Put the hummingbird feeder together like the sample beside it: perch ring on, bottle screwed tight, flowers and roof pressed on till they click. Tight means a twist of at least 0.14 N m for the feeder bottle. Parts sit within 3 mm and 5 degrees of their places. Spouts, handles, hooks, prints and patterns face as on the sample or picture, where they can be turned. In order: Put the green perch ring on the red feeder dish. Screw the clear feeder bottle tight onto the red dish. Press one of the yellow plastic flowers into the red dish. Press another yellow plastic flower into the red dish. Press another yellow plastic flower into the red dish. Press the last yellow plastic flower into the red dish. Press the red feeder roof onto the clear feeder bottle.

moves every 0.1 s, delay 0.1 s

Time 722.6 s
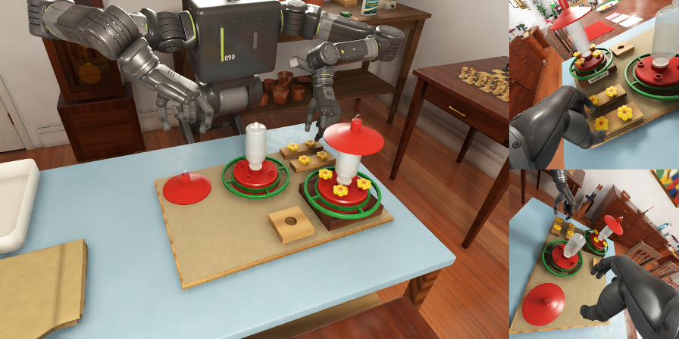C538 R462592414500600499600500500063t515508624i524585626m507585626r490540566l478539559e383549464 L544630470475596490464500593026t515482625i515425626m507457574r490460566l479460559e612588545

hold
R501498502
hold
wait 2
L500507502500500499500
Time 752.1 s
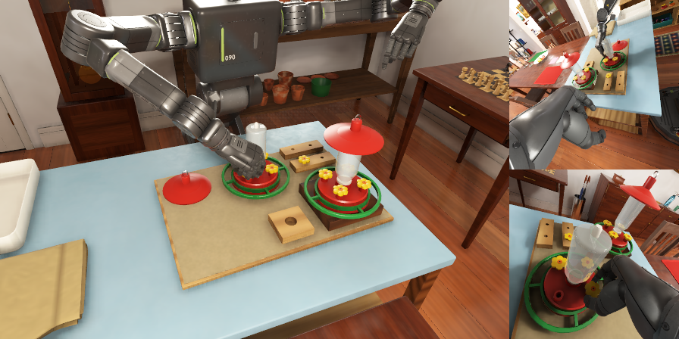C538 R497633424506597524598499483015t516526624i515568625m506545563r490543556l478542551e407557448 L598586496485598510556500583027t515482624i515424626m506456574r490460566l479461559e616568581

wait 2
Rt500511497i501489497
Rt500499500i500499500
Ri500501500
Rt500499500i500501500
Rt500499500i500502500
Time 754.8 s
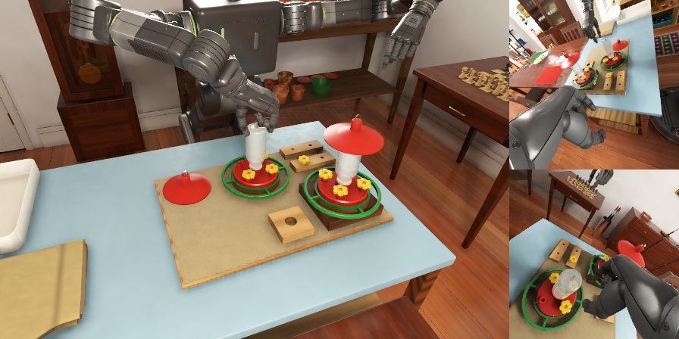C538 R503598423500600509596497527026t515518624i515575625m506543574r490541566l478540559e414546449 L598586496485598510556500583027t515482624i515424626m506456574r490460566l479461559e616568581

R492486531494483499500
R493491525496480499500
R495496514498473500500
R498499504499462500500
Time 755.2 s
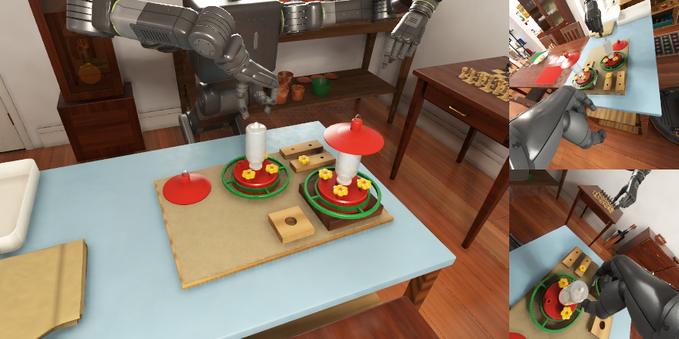C538 R501592433500600500586500550026t515518624i515575625m506543574r490541566l478540559e412544450 L598586496486598510556500583027t515482624i515424626m506456574r490460566l479461559e616568581

R500500500500452501500e544507489
R500500500500445501500
R500499501500442501500
R499500501500442500500
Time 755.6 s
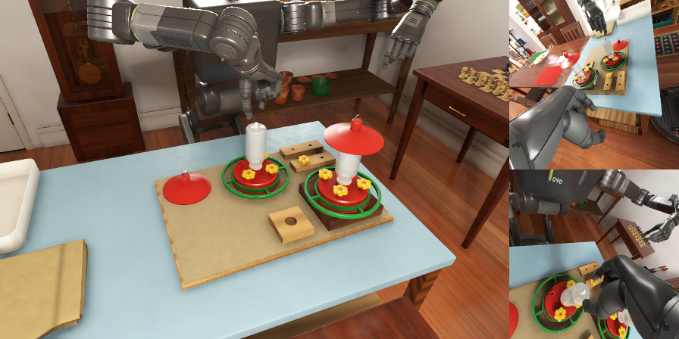C538 R501592434500600499545501590026t515518624i515575625m506543574r490541566l478540559e426546446 L598586496486598510556500583027t515482624i515424626m506456574r490460566l479461559e616567581

R498499501500442500500e551501502 L498498501
R498500501500446501500e545483512
R498499500499453501500e541465521
R504501503499464501500e536467522
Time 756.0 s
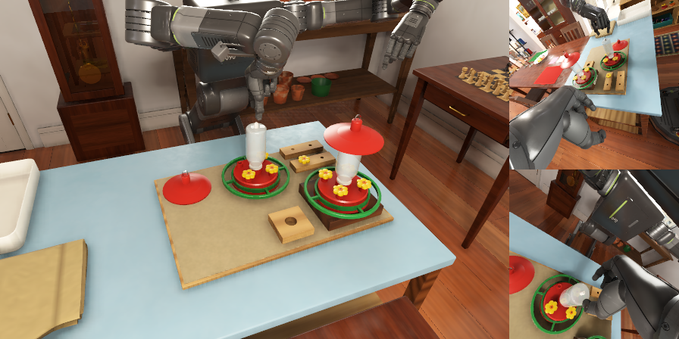C538 R501593434501600500471500596026t515518624i515575625m506543574r490541566l478540559e444546447 L598586496485598510556500583027t515482624i515424626m506456574r490460566l479461559e616568581

R513508506497474502500e533485516
R522517511496481503500e534501510
R529523513495482503500
R531524514495481503500
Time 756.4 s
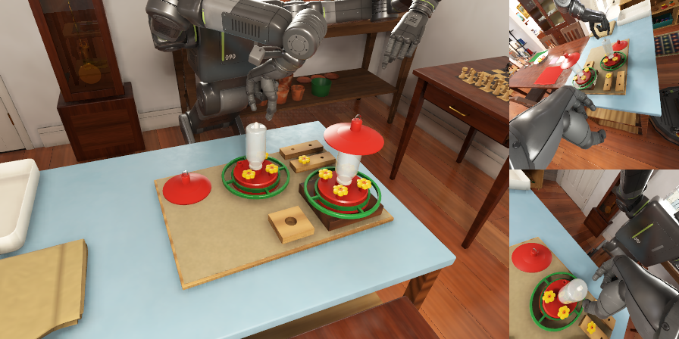C538 R504594436499600498439501579026t515518624i515575625m506543574r490541566l478540559e457539453 L598586496486598510556500583027t515482624i515424626m506456574r490460566l479461559e616567581

R532526515494480503500
R529527515494481503500e535521508
R528529514494481503500e531526507
R526532513495480503500e529533505 Le499500500
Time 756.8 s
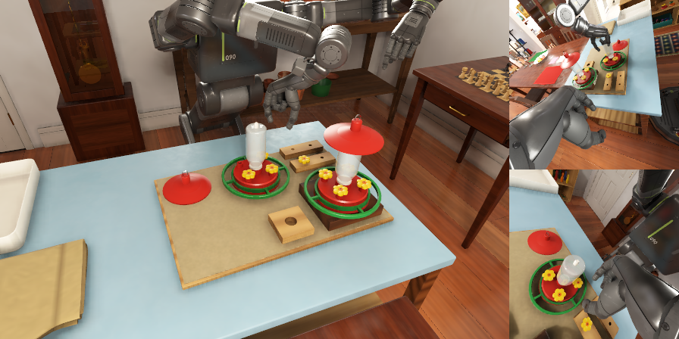C538 R516604440496599491422503562026t515518624i515575625m506543574r490541566l478540559e471544457 L598586496485598510556500583027t515482624i515424626m506456574r490460566l479461559e616567581

R524533512495480503500e527532507
R523534512494481503500e525534508
R523534512494481503500e525536510
R521531511494482503500e523532512
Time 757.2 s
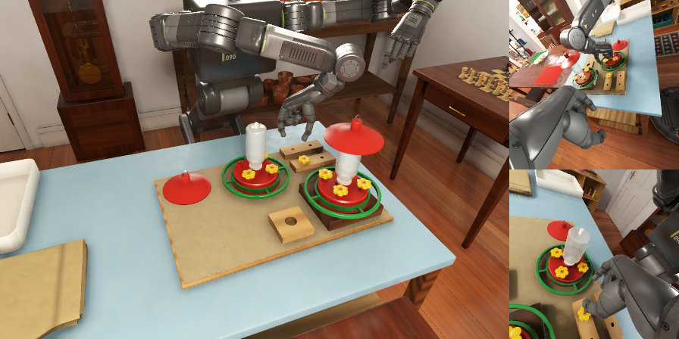C538 R528618445495598482407502537026t515518624i515575625m506543574r490541566l478540559e481556459 L598586496485598510556500583027t515482624i515424626m506456574r490460566l479461559e616568581

R518528510495484502500e521528512
R513519507496488501500
R506510504
hold
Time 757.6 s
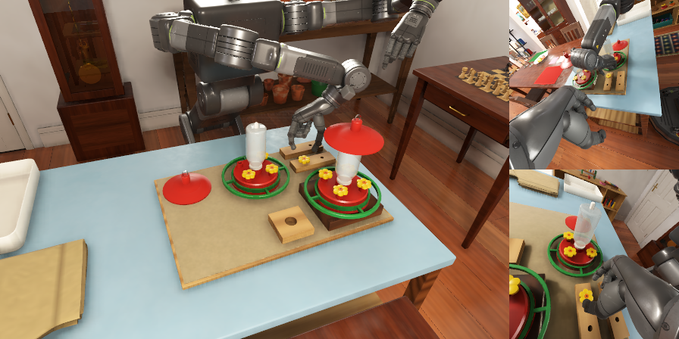C538 R535629448496597475401500516026t515518624i515575625m506543574r490541566l478540559e489566463 L598586496485598510556500583027t515482624i515424626m506456574r490460566l479461559e616567581

hold
hold
R499507500501500500500
R499515500e503516501
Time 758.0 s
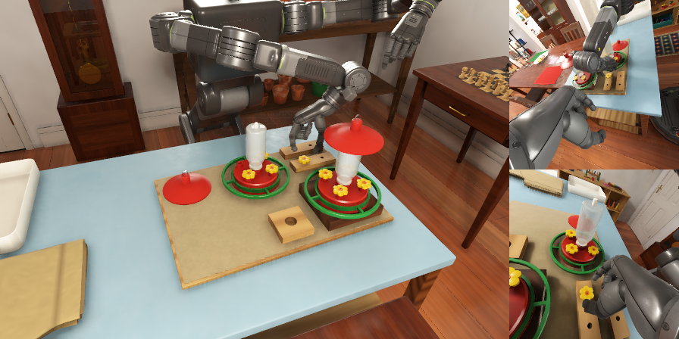C538 R536630448497596474401500514026t515518624i515575625m506543574r490541566l478540559e489567463 L598586496486598510556500583027t515482624i515424626m506456574r490460566l479461559e616567581

R499520500e504521501
R499517500500500500500e502519501
R499510500e503511502
Re503505502
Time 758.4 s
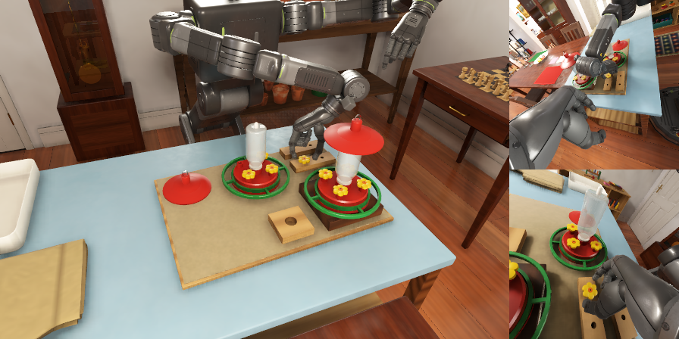C538 R536636448496597475401500514026t515518624i515575625m506543574r490541566l478540559e490573463 L598586496485598510556500583027t515482624i515424626m506456574r490460566l479461559e616567581

hold
hold
hold
R498500500t500505500i500495500
hold
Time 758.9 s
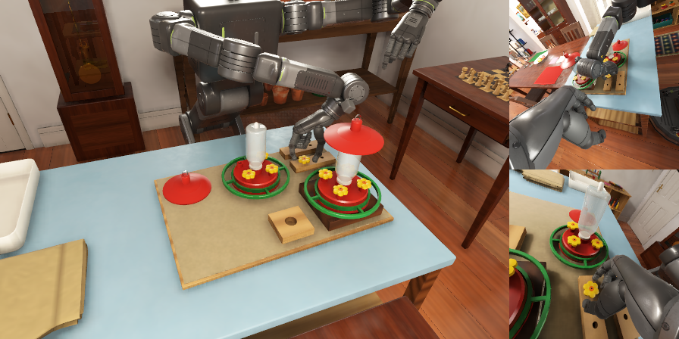C538 R536638448496597475401500514026t515519624i515575625m506543574r490541566l478540559e490574463 L598586496485598510556500583027t515482624i515424626m506456574r490460566l479461559e616567581

Ri500495500
R498499501t500503500i500495500
Rt500503500i500495500
Ri500497499
Rt500511497i501489497m500500498r500500498l501500499
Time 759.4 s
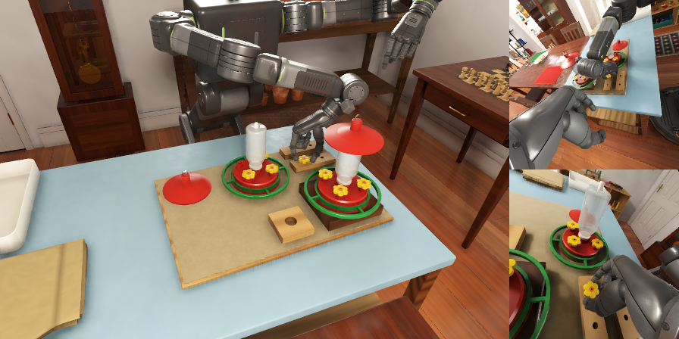C538 R536638448496597475401500514018t515523624i515569626m506543574r490541566l478540559e490574463 L598586496485598510556500583027t515482624i515424626m506456574r490460566l479461559e616567581

Rt501520494i502481494m500500497r500500497l501500497
Rt502522494i503479494m500500497
Rt502522494i504478493m500500497r500500497l500500498
Rt501514497i502485496m500500497r500500497l500500498
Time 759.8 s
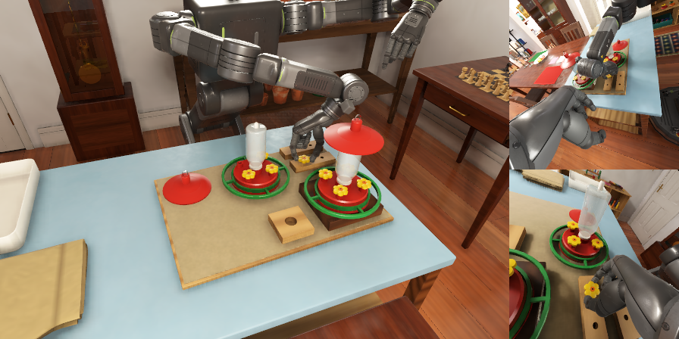C538 R536638448496597475401500514015t515525624i515568625m506543571r490541563l479540557e490574463 L598586496485598510556500583027t515482624i515424626m506456574r490460566l479461559e616567581

Rt501509498i501491498m500500497l501501498
Rm500500497r500500497l501501498
Rm500500497l500501498
R499495501m500500497r500501497l500500498
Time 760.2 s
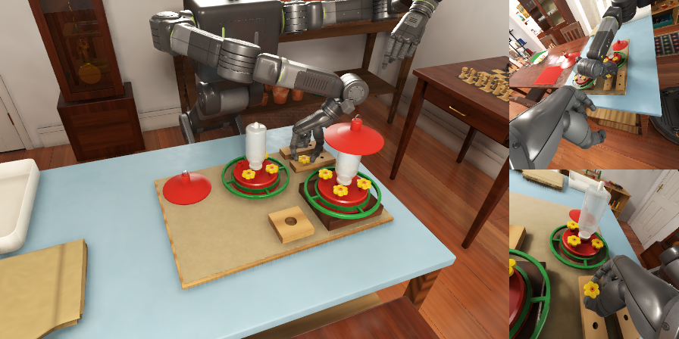C538 R536638448496597475401500514016t515525624i515568625m506543567r490541559l479541554e490574463 L598586496485598510556500583027t515482624i515424626m506456574r490460566l479461559e616567581

R499487501
R495477502500498500500m500501498l500501498e497481498
R488469504500494500500e488471492
R478469508500489500500m500501498r499501499
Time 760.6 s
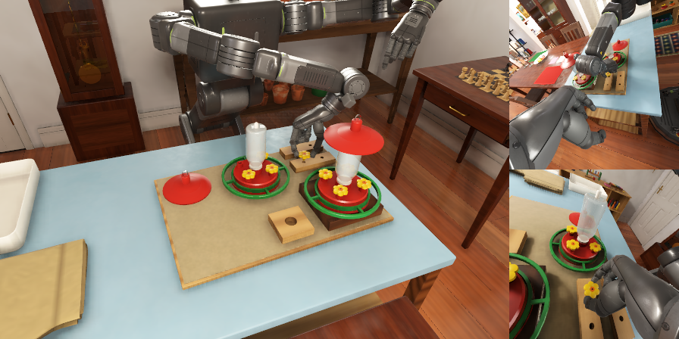C538 R535633449496597475401500513017t515525624i515568625m506544564r490541557l479541551e489571462 L598586496485598510556500583027t515482624i515424626m506456574r490460566l479461559e616567581

R467477513500484500500t501511498i501489498
R460485515500480500500t501513497i501487497r500501499
R458489515500478500500t501515497i502484496e466472484
R460491511500478500500t502517496i503482495e468463491
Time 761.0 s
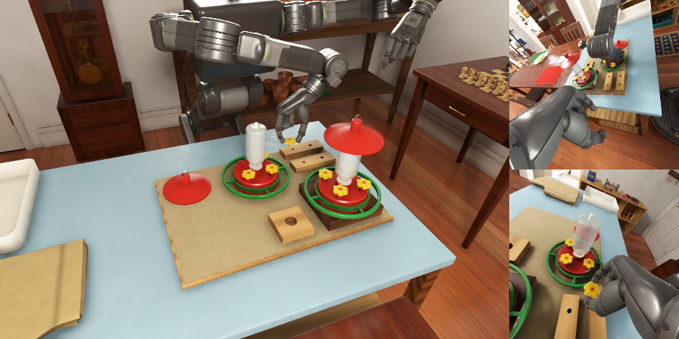C538 R523625453503597474400500491017t515525624i515568625m506545562r490542556l478542551e478560455 L598586496485598510556500583027t515482624i515424626m506456574r490460566l479461559e616567581

R461493507500479501500t502520495i503480494e472459498
R461496502501479501500t502522494i503478493r499501500e469463498
R462498496501479501500e466475495
R462500489501478500500
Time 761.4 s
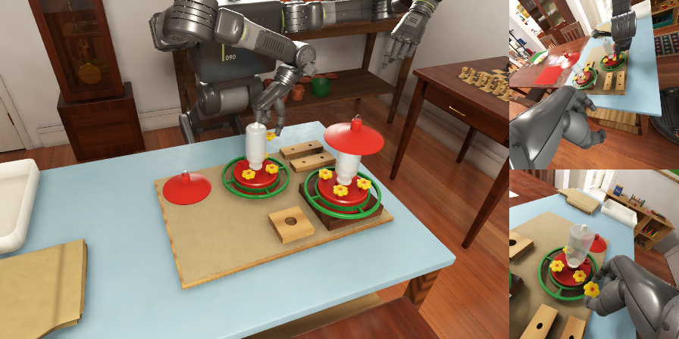C538 R511623456509596475406500466016t515525624i515568625m506545562r490543556l478542551e466546453 L598586496485598510556500583027t515482624i515424626m506456574r490460566l479461559e616568581

R463503483500478500500
R464504477500478500500
R465506475500479501500
R467506475500480501500e447505492
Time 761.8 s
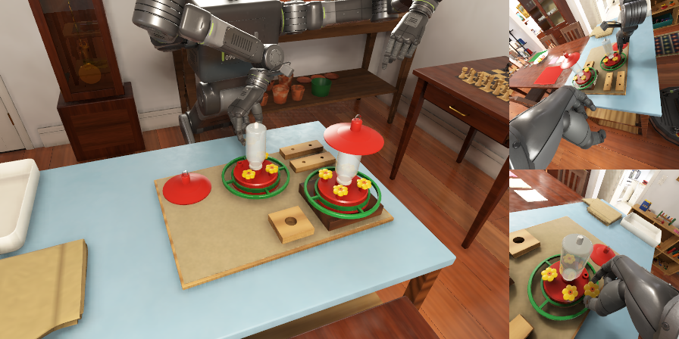C538 R496624449516597480422500438016t515525624i515568625m506545562r490543556l478542551e448542449 L598586496485598510556500583027t515482624i515424626m506456574r490460566l479461559e616567581

R470505477500482500500e448507495
R478504483500486500500
R488501492t501519494i503481494
R496500498t501522494i503479493
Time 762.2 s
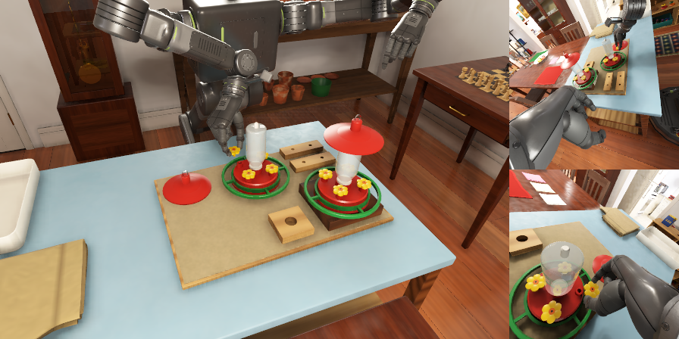C538 R486626441520597484437500422016t515525624i515568625m506545562r490543556l478542551e429543447 L598586496486598510556500583027t515482624i515424626m506456574r490460566l479461559e616567581

R499499500499500500500t501515496i502485496
Rt501509498i502491498
Ri502491498
R499499501
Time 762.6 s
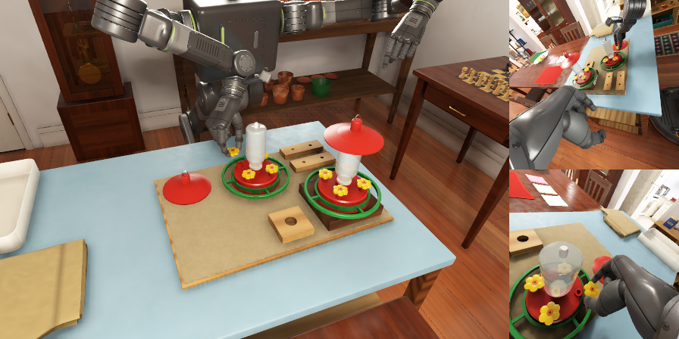C538 R486626441520597484438499422017t515525624i515568625m506545562r490543556l478542551e427544447 L598586496485598510556500583027t515482624i515424626m506456574r490460566l479461559e616567581

R499499501
R504501499501501500500
R513504494502502501500
R516506492502502501500
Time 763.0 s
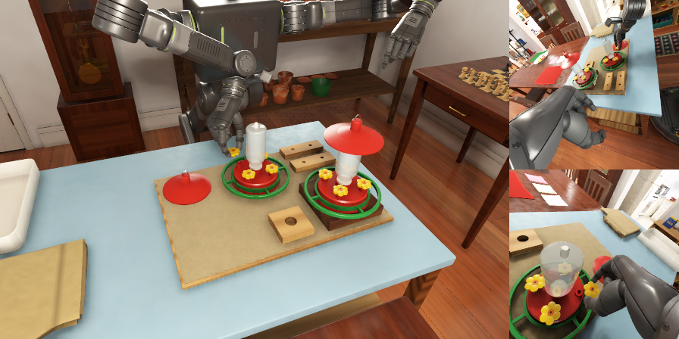C538 R487627441519597484437500422017t515525624i516568626m506545562r490543556l478542551e428544447 L598586496486598510556500583027t515482624i515424626m506456574r490460566l479461559e616567581

R511504494
R502503498
R498503501
R498505501
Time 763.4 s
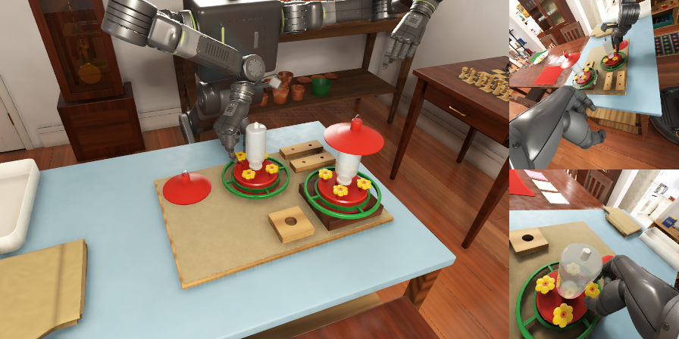C538 R491629439518597485436500423017t515525624i516568626m506545562r490543556l478542551e433545446 L598586496485598510556500583027t515482624i515424626m506456574r490460566l479461559e616567581

R499507501
R500509500
R499510500
R499510501t501511498i501488497
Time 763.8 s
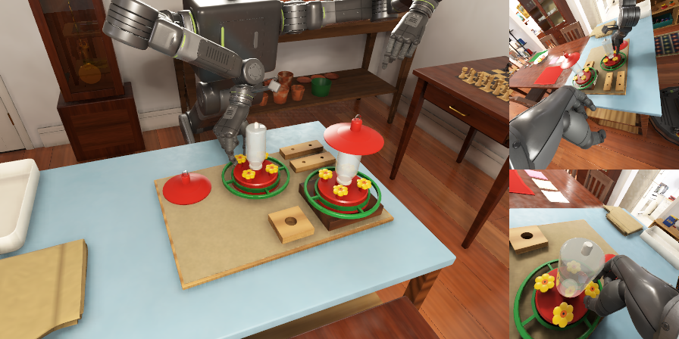C538 R491631439518597485436500423017t516525624i516568625m506545562r490543556l478542551e433547446 L598586496485598510556500583027t515482624i515424626m506456574r490460566l479461559e616567581

R498511501t501514497i501485496
R498507500t500514496i501487496
Rt499503500i500497500
R498498501
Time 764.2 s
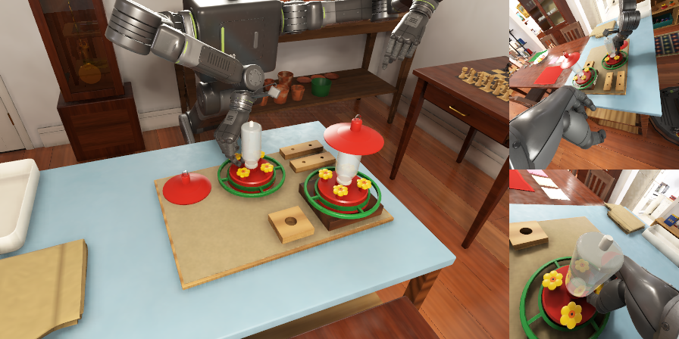C538 R491635439518597485436500423000t517538621i517555622m506545562r490543556l478542551e434549445 L598586496485598510556500583027t515482624i515424626m506456574r490460566l479461559e616567581

R499495501t500500501i500500501
R499494500t500503500i500497500
R499496500t500504499i500496499
Rt500504499i501495499
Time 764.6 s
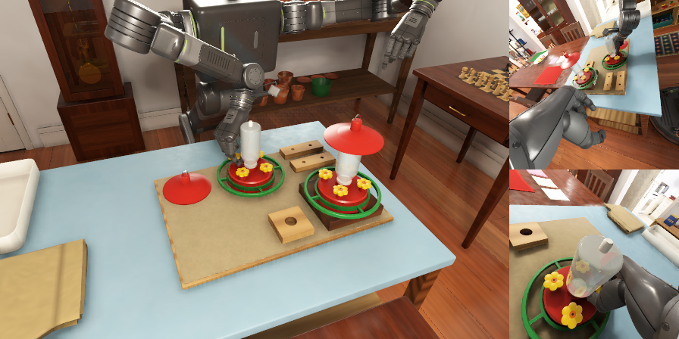C538 R491634439518597485436500423000t516537623i517555623m506545562r490543556l478542551e434549445 L598586496485598510556500583027t515482624i515424626m506456574r490460566l479461559e616567581

Rt500504499
hold
Ri500497499
Rt499491502i498511502m500499509r500498507l501498506
Rt499485502i498516502
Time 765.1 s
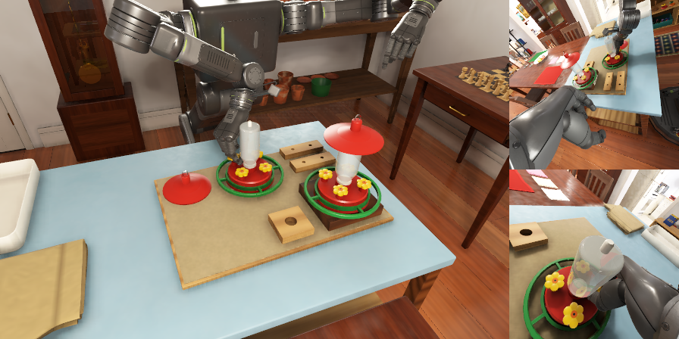C538 R491634439518597485436500423000t516540622i517553623m506544563r490543556l478542551e434549445 L598586496485598510556500583027t515482624i515424626m506456574r490460566l479461559e616567581

Rt499481502i498520502
Rt499486501i499513501r500500502
Rt500492500i500507500m500500502r500500502l500500502
Rm500500502
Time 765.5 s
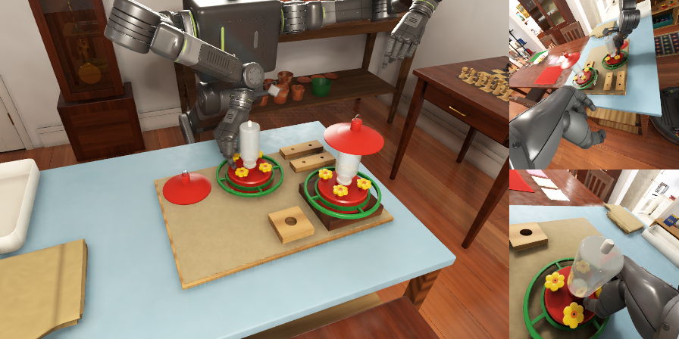C538 R491634439518597485436500423023t515520625i515574626m506544571r490541563l479540557e434549445 L598586496485598510556500583027t515482624i515424626m506456574r490460566l479461559e616567581

Rm500500503r500500502l500500502
hold
Rr500499501
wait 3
R498499501
hold
R497498501
R497497502
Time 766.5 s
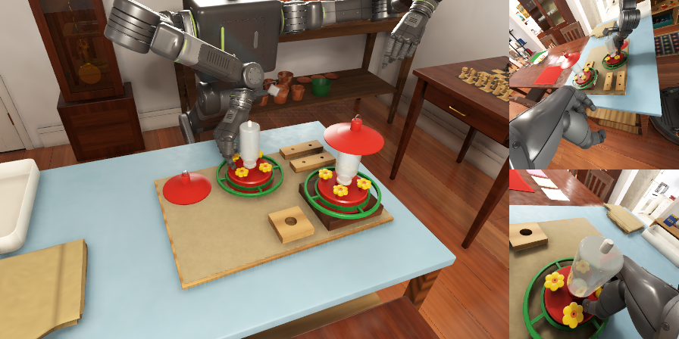C538 R491634439518597485436500423026t515518624i515575625m506543574r490540566l479540559e434549445 L598586496485598510556500583027t515482624i515424626m506456574r490460566l479461559e616567581

R496496503
R495494503
R494492504
R493490504
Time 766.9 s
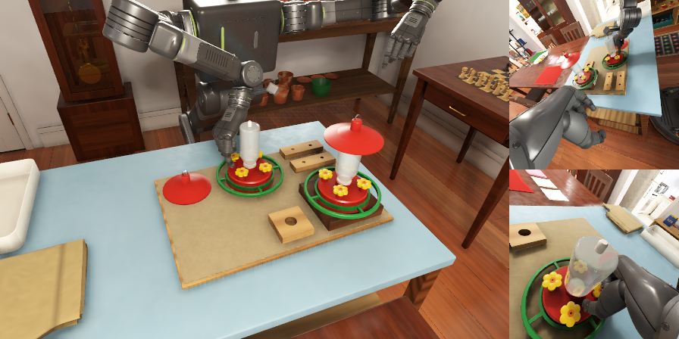C538 R490632440518597485436500423026t515518624i515575625m506543574r490540566l479540559e433548445 L598586496485598510556500583027t515482624i515424626m506456574r490460566l479461559e616567581

R492488505
R492486504
R493486504
R495488503
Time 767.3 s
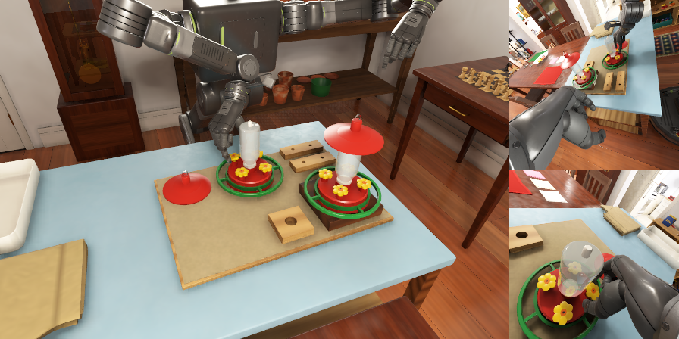C538 R487628441518597485436500423026t515518624i515575625m506543574r490540566l479540559e430545446 L598586496485598510556500583027t515482624i515424626m506456574r490460566l479461559e616567581

R496491503
R498494502
hold
R499499500
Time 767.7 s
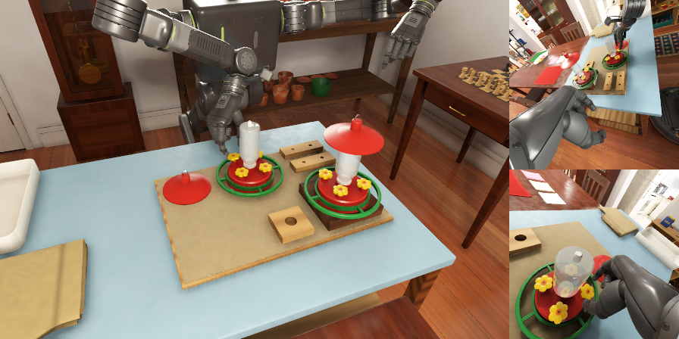C538 R486625442518597485436500423026t515518624i515575625m506543574r490540566l479540559e428543447 L598586496485598510556500583027t515482624i515424626m506456574r490460566l479461559e616567581

hold
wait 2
R500499499t500503500i500498500
R501500498t500505500i500496500
R501500498i500496500
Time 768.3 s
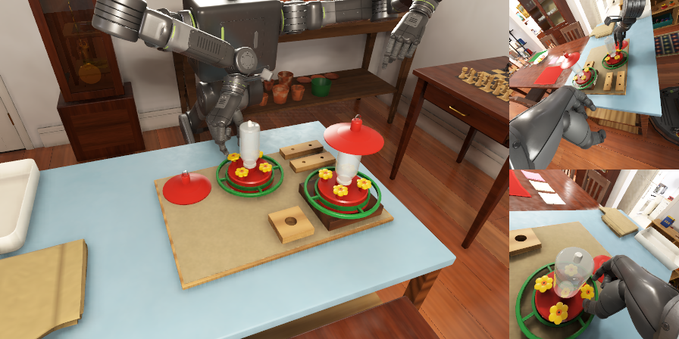C538 R486625442518597485436500423025t515519624i515574625m506543574r490540566l479540559e428543447 L598586496485598510556500583027t515482624i515424626m506456574r490460566l479461559e616567581

Rt500504500i500496500
Rt500504500i500496500
Ri500496500
Rt500504500i500496500
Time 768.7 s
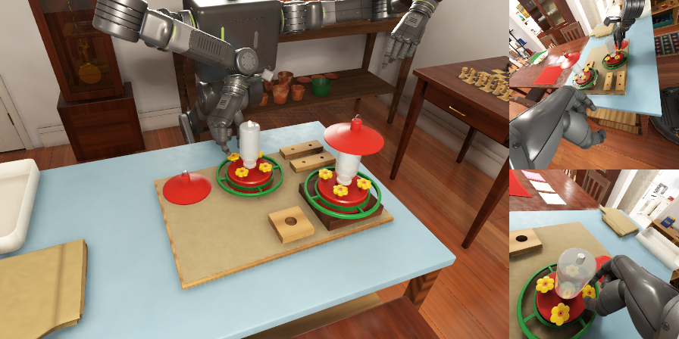C538 R487625441518597485436500423016t515525624i515569625m507543574r490540566l479540559e428544447 L598586496485598510556500583027t515482624i515424626m506456574r490460566l479461559e616567581

Rt500504500i500496500
Rt500504500i500496500
Rt500504500i500496500
Rt500504500i500496500
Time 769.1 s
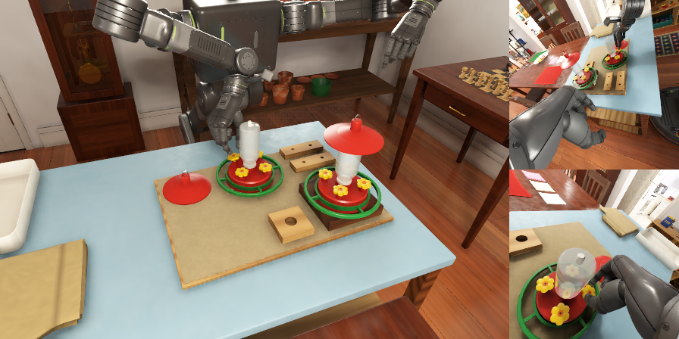C538 R487625441518597485436500423010t515529624i516565625m507543574r490540566l479540559e428544447 L598586496485598510556500583027t515482624i515424626m506456574r490460566l479461559e616567581

Rt500504500i500495500
Rt499504500i500495500
Rt499504500i500495500
Rt500504500i501495500
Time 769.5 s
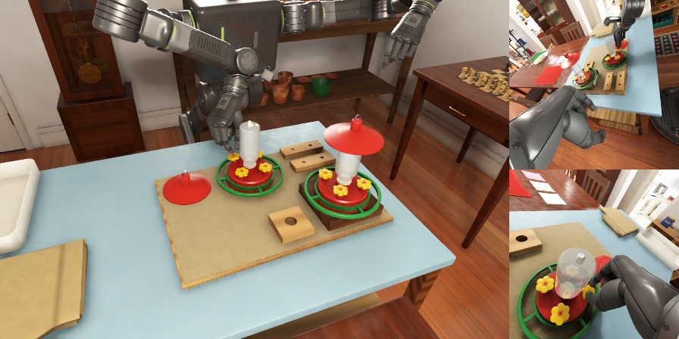C538 R487625441518597485436500423001t515535624i516558626m507543574r490540566l479540559e428544447 L598586496485598510556500583027t515482624i515424626m506456574r490460566l479461559e616567581

Rt500504500i500495500
Rt500504500i501495500
Rt500504500
Rt500503500
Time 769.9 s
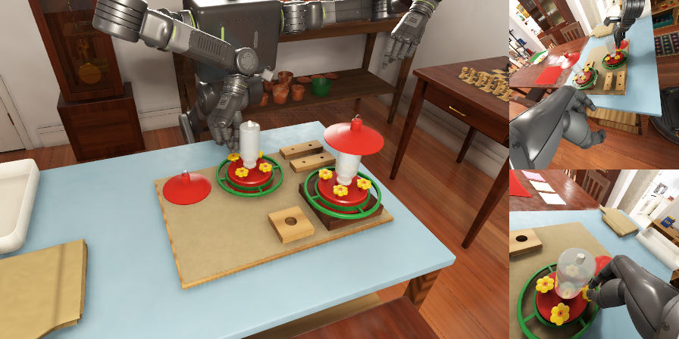C538 R487625441518597485436500423000t515539624i516553626m507543574r490540566l479540559e428544447 L598586496485598510556500583027t515482624i515424626m506456574r490460566l479461559e616567581

R499501501t501507498i502491497m500500499
R500505501t502515494i503483493m500500497r500500497l500500498
R500508501t502516494i503483493l501500497
R499509500t501507498i501493498m500500497r500500497
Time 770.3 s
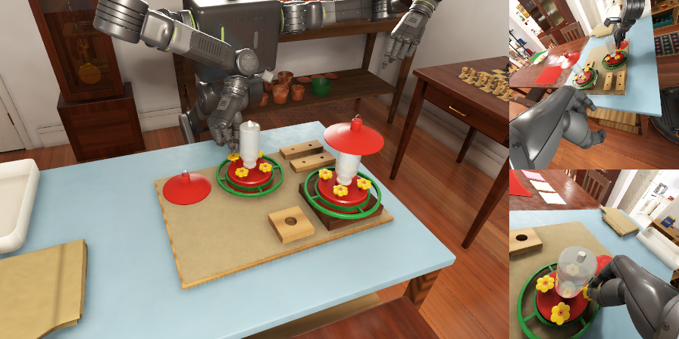C538 R487626441518597485436500423000t515541624i517550625m507544573r490540565l478540559e428544447 L598586496485598510556500583027t515482624i515424626m506456574r490460566l479461559e616567581

R498509500t501503499i501497499m500500497r500500497l501501498
R498509500m500500497l500500498
R498510501i500498499r500501498l500500499e506503499
R498512501t500507498i500498499m500500501r500501501l500500501
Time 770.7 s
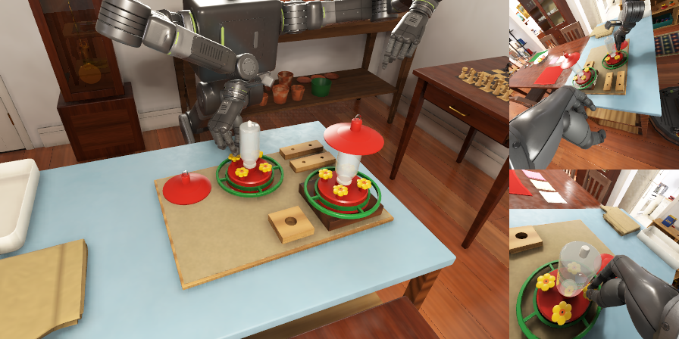C538 R487629441519597485436500423000t515539625i517549625m507544569r490540561l479540555e429546446 L598586496485598510556500583027t515482624i515424626m506456574r490460566l479461559e616567581

R498514501t501511497i501495498
R498516501i501494498m500500501
R497517501
Rt500507498i500496499
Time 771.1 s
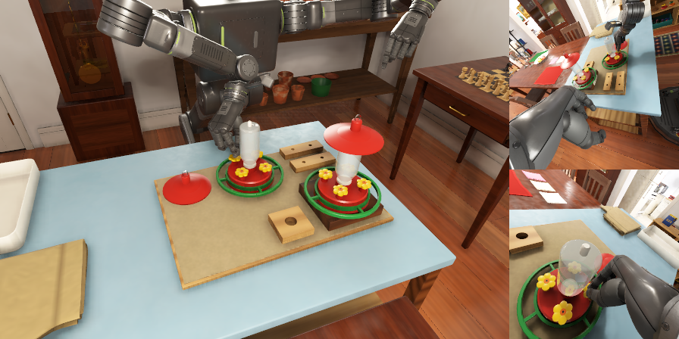C538 R487629441519597484436500423000t516540625i518550625m507544570r490541562l479540556e430546446 L598586497486598509556500583027t515482624i515424626m506456574r490460566l479461559e616567581

R497515500
R497511500t501514495i502488495
R497505501t502524491i504478490m500500497r500500498l500500498
R498499501
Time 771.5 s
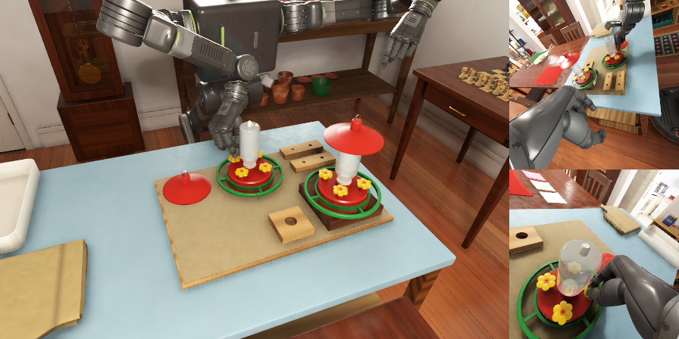C538 R487629441519597484436500423000t516541624i518551626m507544570r490541562l479540556e430546446 L598586497485598510556500583027t515482624i515424626m506456574r490460566l479461559e616567581

R498493500m500500497r500500497l501501498
R498488500t501517493i503483493m500500497r500501497l501501498
R499484501t502515494i503484494m500501498l500501498
R499484501
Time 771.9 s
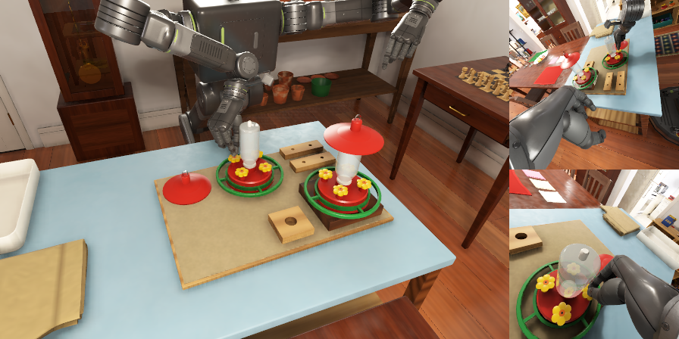C538 R487627441518597485436501423000t514542624i517551626m507544565r490542559l479541553e429545447 L598586496486598510556500583027t515482624i515424626m506456574r490460566l479461559e616567581

R499488501
R499493500t501502500i500499500m500500502r500500502l501499502
Rt501502500i500501500m500499505r500499504l501498504
Rt502509497i501493498m500499505r500499505
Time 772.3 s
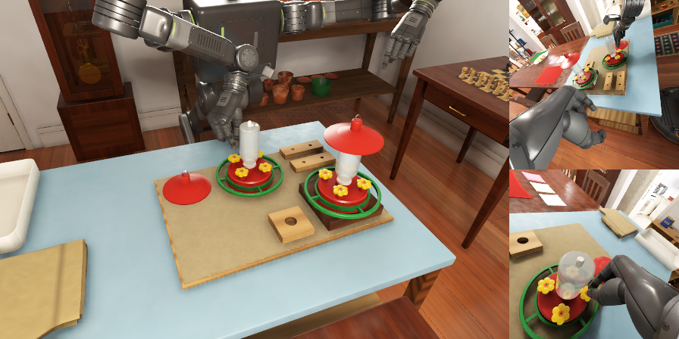C538 R487623441518597485436500423000t514540625i517551626m507544566r490542559l479541554e428542448 L598586496485598510556500583027t515482624i515424626m506456574r490460566l479461559e616567581

Rt502511497i502490497m500500498r500501498l500501498
Rt501505498i501494498m500500497r500500497l500500498
Rt501504499i501496499m500500498r500500498l500501499
Rt501501499i500501500m500500503r500500502l500499502
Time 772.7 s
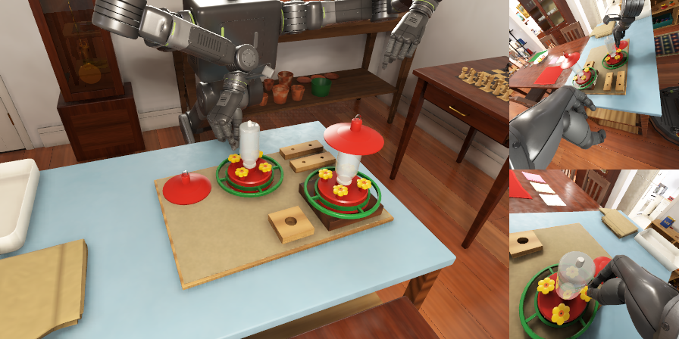C538 R487623441518597485436500423000t514540625i517551625m507544566r490541559l479540554e428542448 L598586496485598510556500583027t515482624i515424626m506456574r490460566l479461559e616567581

Ri500501500m500500505r500500504l500499503
Rt500504498i500498499r500499504l501499503
Rt500503499i500501500m500500503l501500502
Rm500500502r500500502l500500502
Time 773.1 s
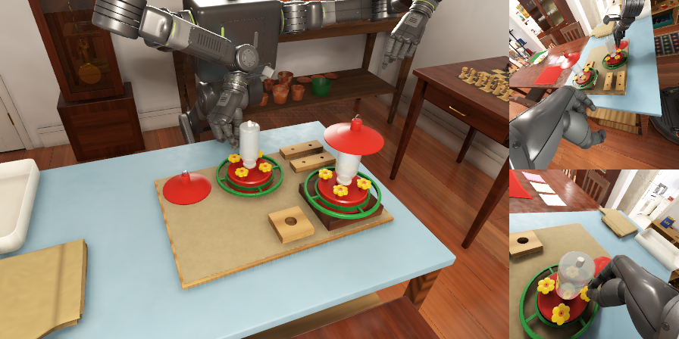C538 R487623441518597485436500423000t514539625i517550625m507544571r490540563l479539557e428542448 L598586496485598510556500583027t515482624i515424626m506456574r490460566l479461559e616567581

Rm500500502
Rt501503499r500500501
Rr500500501
Rm500500501l501500501
Ri500501500
Rt501504499
hold
hold
hold
Rt500504499
hold
Ri500502500
hold
Rt501503499
hold
hold
hold
Rt500504499i500501500m500500499l500500499
hold
hold
Ri500502500
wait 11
Rt501503499
hold
hold
hold
Rt500504499r500500499
hold
hold
hold
Rt500503499
hold
hold
hold
hold
Rm500500499
Rt501504499
hold
hold
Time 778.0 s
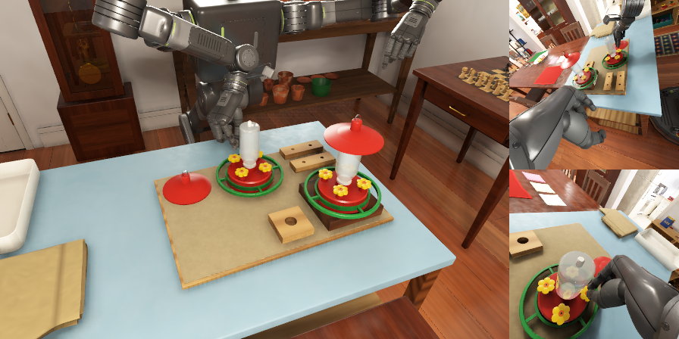C538 R487623441518597485436500423000t514538624i518550625m507544572r490541565l479539558e428542448 L598586496485598510556500583027t515482624i515424626m506456574r490460566l479461559e616567581

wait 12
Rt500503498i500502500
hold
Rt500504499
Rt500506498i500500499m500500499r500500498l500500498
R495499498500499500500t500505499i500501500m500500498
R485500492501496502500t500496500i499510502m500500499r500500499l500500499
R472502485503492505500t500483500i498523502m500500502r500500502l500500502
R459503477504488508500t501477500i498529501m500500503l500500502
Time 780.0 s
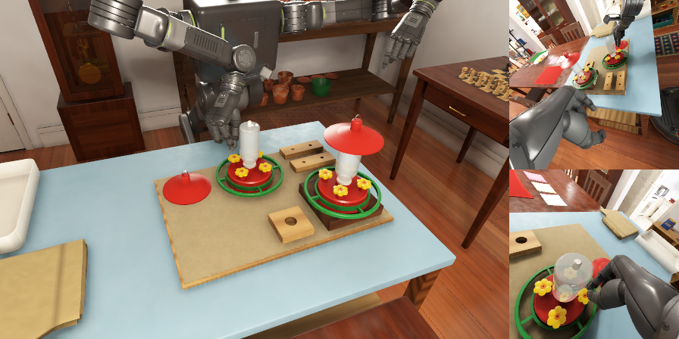C538 R484623440517598487439500421000t514536624i518553626m507544571r490540563l479539557e425542448 L598586496485598510556500583027t515482624i515424626m506456574r490460566l479461559e616567581

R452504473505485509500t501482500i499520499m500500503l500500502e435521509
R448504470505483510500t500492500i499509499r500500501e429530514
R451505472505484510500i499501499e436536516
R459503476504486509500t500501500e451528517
